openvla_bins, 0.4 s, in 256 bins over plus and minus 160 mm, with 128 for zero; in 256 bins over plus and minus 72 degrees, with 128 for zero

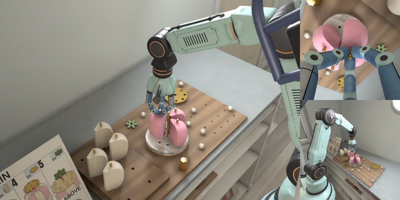R 34 33 1148, -2 77 64, -75 -44 49, 2, tips 0 -10 146, 9 5 146, -7 4 146. Base. Camera 970, 2 -76 -65

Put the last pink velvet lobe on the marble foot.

130 145 145 128 129 128 0 128 128 128 128 128 128 128 128 128 128 128 128
